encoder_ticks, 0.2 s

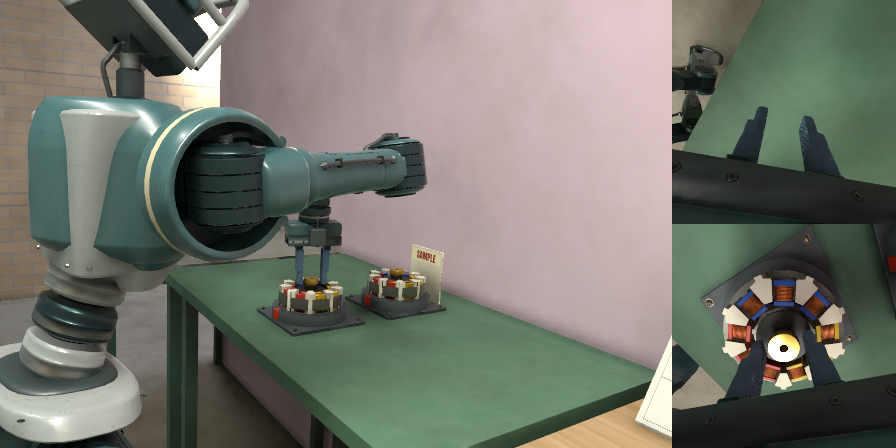R joints 94 1 -100 80 -85 80 -165, 441 76 909, 2 1 -100, 89 -45 1, 39. L joints 121 71 -123 107 -82 83 -44, 417 367 951, 0 -1 -100, 97 22 0, 35. Torso joints 367. Base. Camera -286 -784 1206, 67 73 -16, 74 -67 5
3122,2058,909,2962,1085,2957,176,39,3419,2851,645,3270,1119,2992,1552,35,367,0,0,2048

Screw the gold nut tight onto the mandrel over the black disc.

3122,2058,909,2962,1085,2957,176,0,3419,2851,645,3270,1119,2992,1552,35,367,0,0,2048
